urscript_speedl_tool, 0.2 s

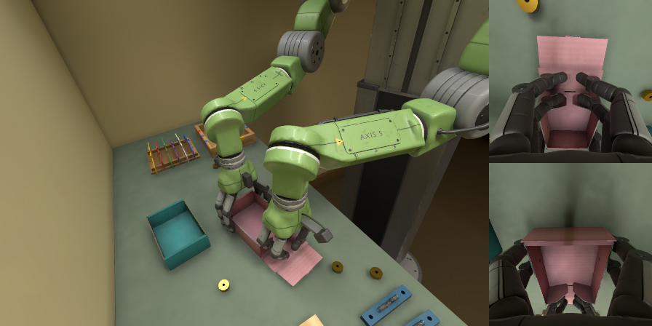R -56 469 432, 7 99 -8, 78 0 63, 98, tips 18 -59 148, 18 55 147, -18 55 147, -18 -59 147. L 29 464 320, -7 99 8, -78 -1 -63, 12, tips 18 15 144, 18 -13 143, -18 -17 144, -18 19 144. Base. Camera 491, -7 59 80, 99 13 0

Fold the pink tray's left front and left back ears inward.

speedl(in_tool([0.000, 0.000, 0.000, 0.00, 0.00, 0.00]), a=5) # right
rq_move(86) # right
set_thumb([0.000, 0.000, 0.000]) # right
set_index([0.000, 0.000, 0.000]) # right
set_middle([0.000, 0.000, 0.000]) # right
set_ring([0.000, 0.000, 0.000]) # right
speedl(in_tool([-0.042, 0.001, -0.002, -0.01, 0.16, 0.00]), a=5) # left
rq_move(255) # left
set_thumb([0.000, -0.019, -0.005]) # left
set_index([0.000, 0.025, -0.009]) # left
set_middle([0.000, 0.023, -0.008]) # left
set_ring([0.000, -0.024, -0.009]) # left
set_base([0.000, 0.000, 0.00])
